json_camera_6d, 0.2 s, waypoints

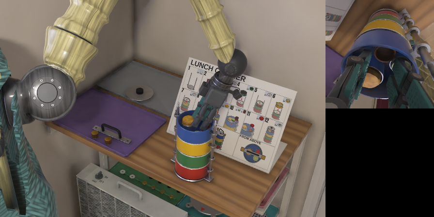R 124 35 1496, -36 73 58, -11 59 -80, 36. Base. Camera 1985, 2 -81 -59
{"arm": {"position": [0.124, 0.035, 1.496], "rotation": [0.928, 0.350, 0.127, -0.112, 0.587, -0.802], "gripper": 0.036}, "base": [0.000, 0.000, 0.000]}

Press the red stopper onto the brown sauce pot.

{"arm": {"position": [0.124, 0.034, 1.496], "rotation": [0.927, 0.352, 0.127, -0.113, 0.588, -0.801], "gripper": 0.036}, "base": [0.000, 0.000, 0.000]}
